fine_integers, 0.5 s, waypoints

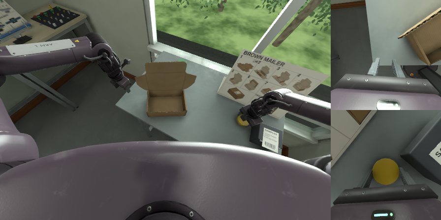R 375 -497 28, 8 -24 -97, -95 -31 0, 74. L 526 235 151, 14 1 -99, -61 -79 -9, 36. Base. Head 0 63. Camera 119 -2 680, 45 0 -89, 0 -100 0
37527,-49651,2753,24040,-17497,3118,7450,52638,23488,15148,-29156,10026,-1958,3570,0,0,0,5,11010

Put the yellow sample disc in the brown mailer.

39836,-39778,7315,26283,-14355,3488,6465,52624,23559,15148,-29167,10028,-1975,3569,4,8,-1,18,10993
